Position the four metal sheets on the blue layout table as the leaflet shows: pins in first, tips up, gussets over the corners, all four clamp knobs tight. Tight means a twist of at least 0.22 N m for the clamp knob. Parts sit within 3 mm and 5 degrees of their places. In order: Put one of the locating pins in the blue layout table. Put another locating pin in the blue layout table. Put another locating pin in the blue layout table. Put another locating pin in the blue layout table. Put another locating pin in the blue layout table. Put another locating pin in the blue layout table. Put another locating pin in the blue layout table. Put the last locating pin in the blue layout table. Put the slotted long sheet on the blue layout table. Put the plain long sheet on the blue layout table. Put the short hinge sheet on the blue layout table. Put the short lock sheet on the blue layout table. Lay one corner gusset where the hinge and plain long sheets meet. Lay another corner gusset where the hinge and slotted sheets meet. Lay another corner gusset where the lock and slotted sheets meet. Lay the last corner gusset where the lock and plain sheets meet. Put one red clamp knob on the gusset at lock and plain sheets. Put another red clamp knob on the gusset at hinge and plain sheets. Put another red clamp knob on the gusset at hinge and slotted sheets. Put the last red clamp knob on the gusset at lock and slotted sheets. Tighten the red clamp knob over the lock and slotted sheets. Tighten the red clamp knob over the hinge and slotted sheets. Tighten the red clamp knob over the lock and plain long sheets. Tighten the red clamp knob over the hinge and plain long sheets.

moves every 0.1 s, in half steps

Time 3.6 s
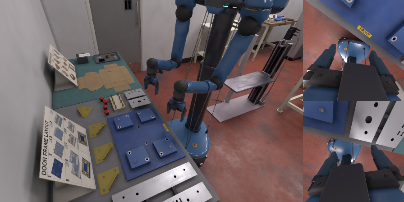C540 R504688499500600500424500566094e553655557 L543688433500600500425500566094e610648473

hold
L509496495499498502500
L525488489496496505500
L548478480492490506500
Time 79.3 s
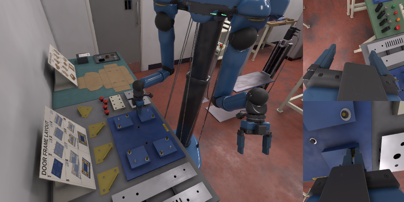C540 R483708461500600500459500591010e535652522 L609649343499581441400500501094e608655437

hold
hold
R500500500
R500494500
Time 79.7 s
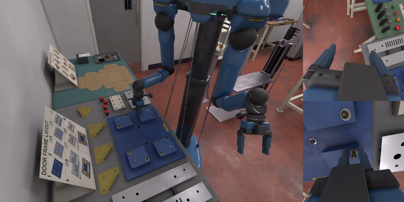C540 R482708461500600500459500591030e535652522 L609649343499581441400500501094e608655437

R499482502
R496466502
R481444505498502506500
R460428508495502512500
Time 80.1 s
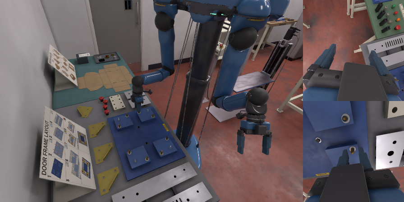C540 R479699462497600498459500591030e535652521 L609649343499581441400500501094e608655437

R437422513493502518500
R419420519491504524500
R411420520488504527500
R410420521490504528500
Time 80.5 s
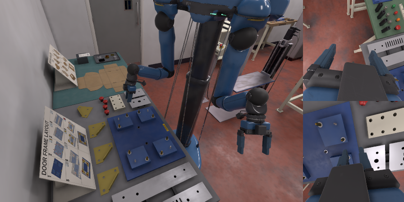C540 R462681466479597491462501592030e535653516 L609649343499581441400500501094e608655437

R408420520490504528500
R408420520490504528500
R407420521491504529500
R410422521491504529500
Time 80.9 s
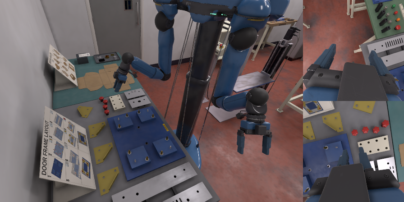C540 R441663470459590484464500593030e527655508 L609649343499581441400500501094e608655437

R418428517492504525500
R429434516492504522500
R447452513494504516500
R467470509497502510500
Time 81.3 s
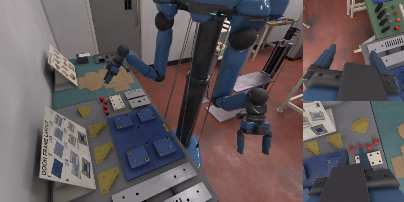C540 R427651474446582481467500594030e517655504 L609649343499581441400500501094e608655437

R483484504499500507500
R494494501
hold
hold
B500500499
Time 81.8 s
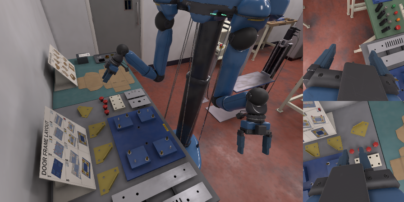C540 R426649474445581481466500594030e516655503 L609649343499581441400500501094e608655437

B500499494
B501498483
B502497471
B502496460
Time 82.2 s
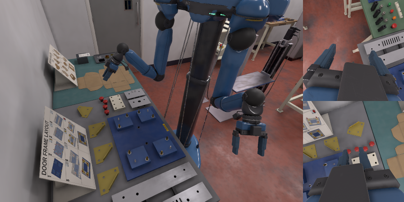C540 R425649481443581484471499596030e516655506 L601649341496581441400500506094e604655435

B503495450
B504494441
B504493434
B503493429
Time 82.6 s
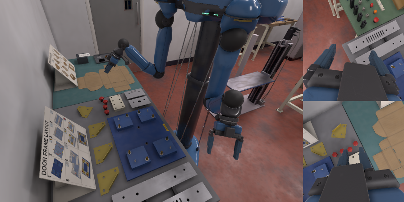C540 R423650509442581494489499599030e516655517 L571649340486581443403500524094e591655431

B503493426
B504492425
B504492426
B504493430
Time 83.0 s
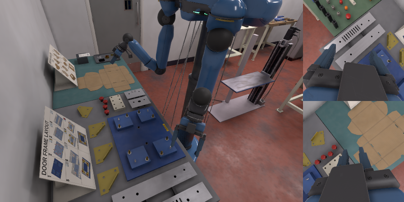C540 R427650544442581507512500599030e521655531 L533649346473581448411500545094e574655430

B503494435
B503494442
B503495451
B503496461
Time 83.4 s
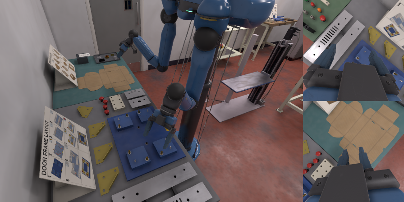C540 R437650571444581518529500596030e526655540 L505649356465581453421500561094e560655432

B501497471
B501499484
hold
hold
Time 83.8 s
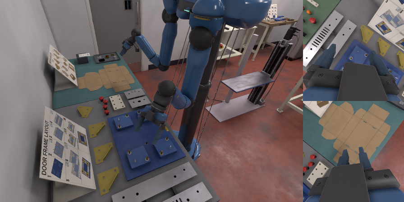C540 R440650579445581521535500594030e528655543 L496649361462581455424500565094e556655433

hold
hold
hold
L508510491503502497500
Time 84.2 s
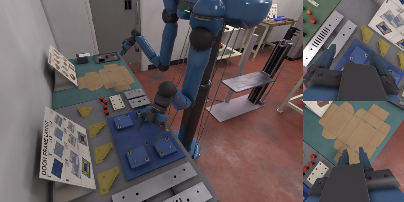C540 R441650578445581521535500594030e528655543 L497649360462581455424500565094e556655433

L515524476508506494500
L524544455512510489500
L536560439514514486500
L542572428517518483500
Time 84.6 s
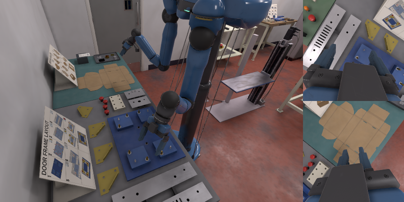C540 R440650578445581521535500594030e528655543 L502658351465587465429500571094e554654428

L546576423519520480500
L547576422519518477500
L550576422518518476500
L550578422515520476500
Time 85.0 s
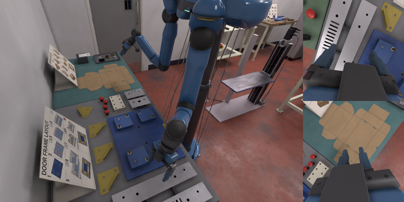C540 R440650578445581521535500594030e528655543 L513676334476596483441499581094e551651412

L549576419515518476500
L548574420513518475500
L546572426510518475500
L537568440508514481500
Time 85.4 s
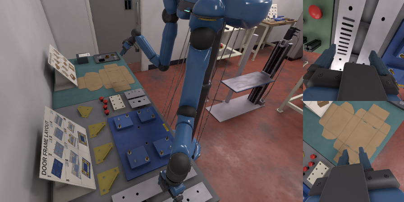C540 R441649578445581521535500594030e528655543 L523693316493600497453499588094e548644395

L526558456504510485500
L515548476501506490500
L506536489
L501520496498500499500
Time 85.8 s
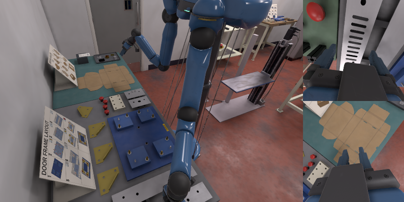C540 R440650578445581521535500594030e528655543 L527704310500600500458500591094e547639387

hold
L499500502
hold
L497500500
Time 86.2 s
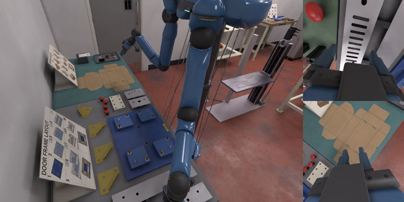C540 R440650578445581521535500594030e528655543 L527705310500600500458500591094e547639387

L492506501500502500500
L486516501
L490530502
L496542502
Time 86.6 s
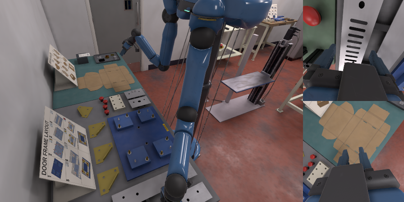C540 R440650578445581521535500594030e528655543 L525709310500600500459500591094e546639386

L499540502
L500530500
L501516498
hold
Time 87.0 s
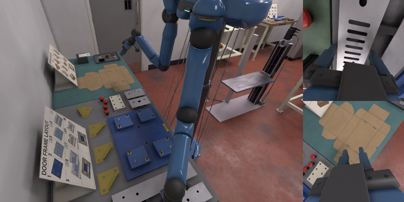C540 R440650578445581521535500594030e528655543 L525716310500600500459500591094e545638385

L500498500
L499498502501500498460
L500500500501500498460
L500500500500500500460
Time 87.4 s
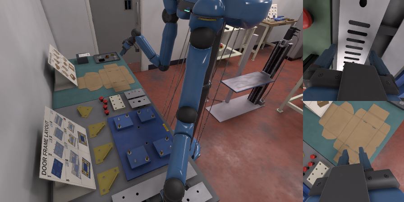C540 R440650578445581521535500594030e528655543 L525716310500600500459500591094e545637385

hold
L500500500500500500460
L500500500500500500460
L500500500500500500490
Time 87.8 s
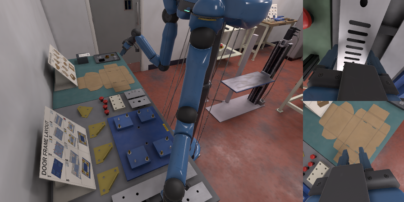C540 R440650578445581521535500594030e528655543 L525716310500600500459500591080e545637385

L500500500500500500490
L500500500500500500490
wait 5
L500480500
L500460503500502500500
L494436508500504500500
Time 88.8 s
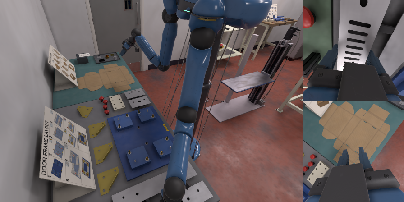C540 R440649578445581521535499594030e528655543 L525712310500600500459500591080e546638386

L486422523500510500500
L470432548500524500500
L453454573500536500500
L440478594500544500500
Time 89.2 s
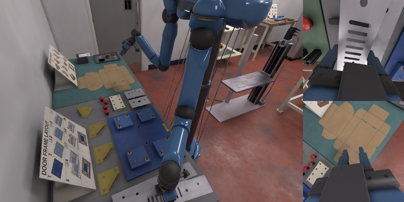C540 R441649578445581521535499594030e528655543 L519699320500600500476500597080e545644396

L433492603500548500500
L432498607500550500500
L430498609500552500500
L430498609502552501500
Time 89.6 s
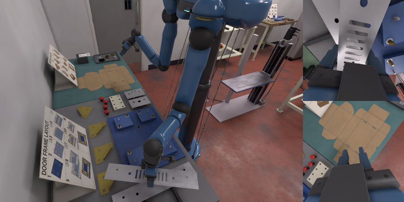C540 R440650578445581521535499594030e528655543 L503698343501600499515501599080e544650412

L432498607502552501500
L432498607502552501500
L430498609502550501500
L430498609500550500500
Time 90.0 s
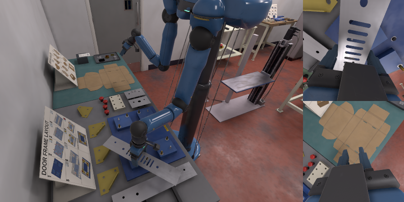C540 R440650578445581521535499594030e528655543 L488699367501600500552500585080e544653422

L430496609500552500500
L430496609502552501500
L431498604502550501500
L440504591502544501500
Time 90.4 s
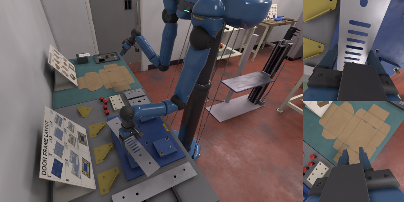C540 R440650578445581521535499594030e528655543 L473699391501600499581500559080e542653428

L451510574502536501500
L469518547502522501500
L484522523502510501500
L494512508502504501500
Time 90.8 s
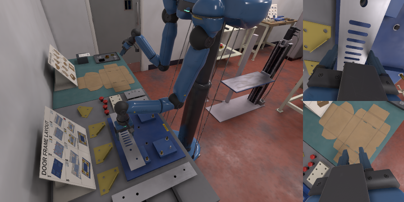C540 R440650578445581521535499594030e528655543 L465703402501600500591500542080e540653430

hold
hold
hold
L499498502
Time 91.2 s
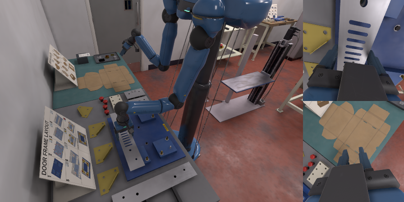C540 R440650578445581521535499594030e528655543 L465704402500600500591500542080e540653430

L496498505
L493496505
L491496505
L495500503
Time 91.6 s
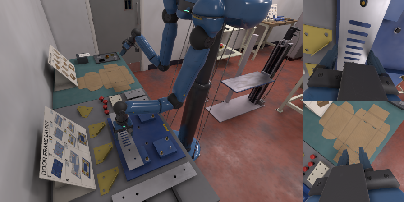C540 R440650578445581521535499594030e528655543 L464704403500600500591500542080e539652430

L499504502
L500506500
L500506500
L500506500
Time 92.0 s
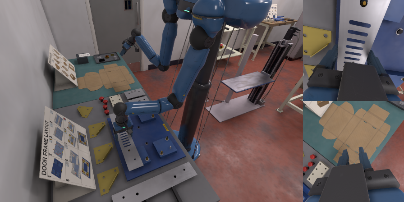C540 R440650578445581521535499594030e528655543 L463706403500600500591500542080e539652430

L502508501499502502500
L502508501
L500508500
L500508500
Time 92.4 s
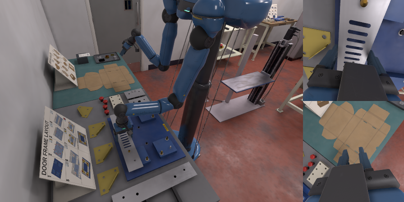C540 R440650578445581521535500594030e528655543 L464709403500600499591500541080e539653430

L500508500
L500506500
L500506500
L500508500
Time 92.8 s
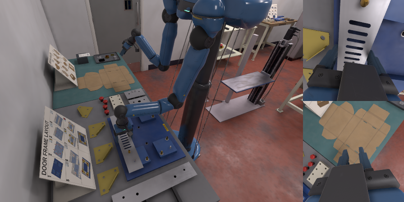C540 R440650578445581521535500594030e528655543 L464711403500600499591500541080e539653430

L500504500
L500502500
hold
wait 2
L497504500500500500514
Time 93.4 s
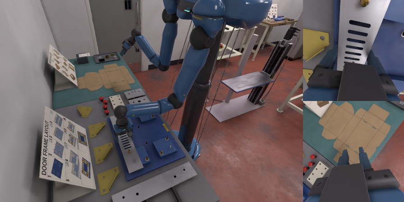C540 R441650578445581521535500594030e528655543 L464711403500600500591500541080e539652430

hold
L497502500
hold
L498500499
